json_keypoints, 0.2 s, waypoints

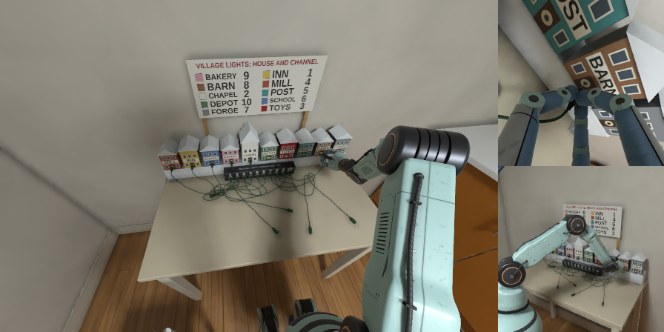R 651 -298 907, 89 2 -45, 25 -86 46, 2, tips 0 -13 146, 1 0 140, -11 7 146. Base. Camera 54 198 1503, 69 -10 -71, -14 -99 0
{"arm": {"points": [543.5, -300.3, 961.2, 648.0, -288.6, 902.4, 653.4, -307.4, 912.4], "thumb": [0.0, -12.5, 145.8], "index": [1.4, 0.4, 140.3], "middle": [-11.2, 6.7, 146.0]}, "base": [0.0, 0.0, 0.000]}

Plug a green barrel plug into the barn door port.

{"arm": {"points": [551.5, -301.8, 959.9, 656.8, -290.2, 902.7, 661.7, -307.4, 911.8], "thumb": [0.0, 0.6, 139.2], "index": [-3.7, -2.4, 137.1], "middle": [0.9, -9.1, 135.9]}, "base": [0.2, 0.0, 0.000]}
